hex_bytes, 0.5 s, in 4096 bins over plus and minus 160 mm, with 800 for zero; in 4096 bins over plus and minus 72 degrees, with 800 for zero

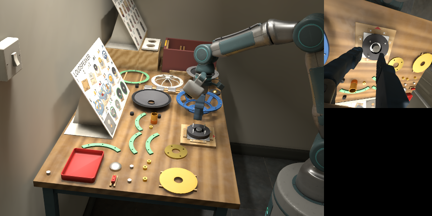R 195 670 1154, -2 98 -22, -20 -22 -95, 40. Base. Camera 762, 4 49 87, 100 -8 0

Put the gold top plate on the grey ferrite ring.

59AAFD8BD8296EED3B000800800800
